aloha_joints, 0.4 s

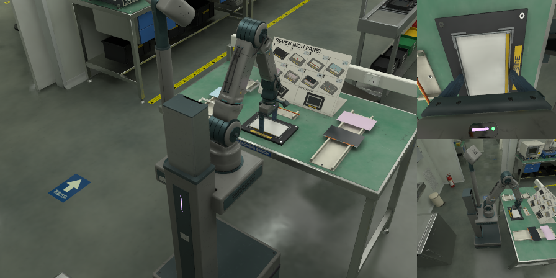R joints 2 22 5 132 -4 26 94, 424 13 27, -1 0 -100, -100 -3 1, 105. Torso joints 462. Base. Camera -1066 -863 1218, 62 51 -60, 62 -78 -3
[0.036, 0.392, 0.082, 2.303, -0.073, 0.454, 1.645, 0.96, 0.462, 0.000, 0.000, 0.000]

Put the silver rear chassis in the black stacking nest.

[0.039, 0.362, 0.086, 2.299, -0.066, 0.489, 1.640, 1.00, 0.462, 0.000, 0.000, 0.000]
